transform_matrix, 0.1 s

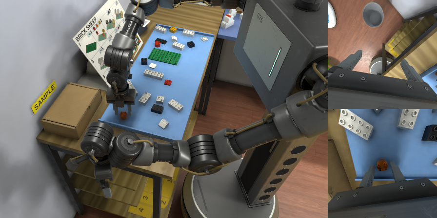R 563 -168 43, 0 0 -100, -97 24 0, 45. L 638 163 112, 0 0 -100, 0 -100 0, 110. Base. Camera 562 614 927, -14 -65 -75, -98 18 3
right matrix: -0.241 -0.971 -0.004 0.563 -0.971 0.241 0.000 -0.168 0.001 0.004 -1.000 0.043; gripper: 0.045
left matrix: 1.000 0.001 0.000 0.638 0.001 -1.000 0.000 0.163 0.000 0.000 -1.000 0.112; gripper: 0.110
base: 0.000 0.000 0.000

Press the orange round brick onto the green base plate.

right matrix: -0.236 -0.972 -0.004 0.563 -0.972 0.236 0.005 -0.169 -0.004 0.005 -1.000 0.032
left matrix: 1.000 0.001 0.000 0.638 0.001 -1.000 0.001 0.162 0.000 -0.001 -1.000 0.112
